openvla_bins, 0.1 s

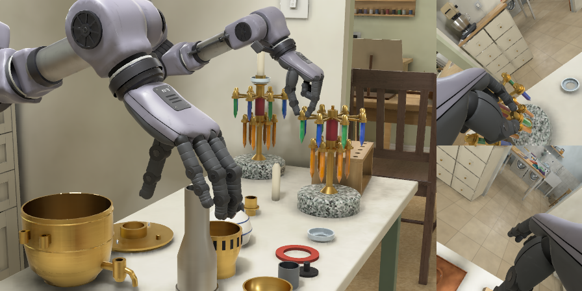R -35 61 804, -1 98 22, 88 11 -45, 96, tips 15 -12 123, 26 105 124, 5 106 125, -16 106 122, -40 102 103. L 199 -81 1575, -1 98 22, -90 -10 43, 5, tips 14 -32 124, 22 -60 125, 5 -45 63, -12 -43 56, -28 -40 51. Base. Camera 506, 1 -98 -22

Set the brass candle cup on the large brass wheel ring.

128 128 128 128 128 128 255 128 128 128 128 128 128 128 128 128 128 128 128 128 128 128 128 128 128 128 128 128 16 129 128 128 128 127 128 128 128 131 128 128 130 128 128 130 128 128 128
